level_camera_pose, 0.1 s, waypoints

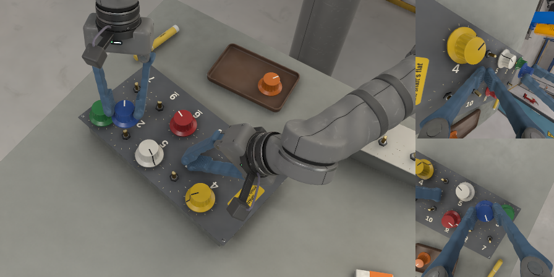R -121 696 479, -3 95 -30, -100 -1 8, 33. L -3 750 408, -64 70 32, -62 -71 32, 0. Camera 815, 3 86 51, 100 -3 0
R470674370497595470400499508033 L499687352436570532438429532000

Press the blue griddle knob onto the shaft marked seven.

R471674378481596479427500568000 L499692352437571532437430533000
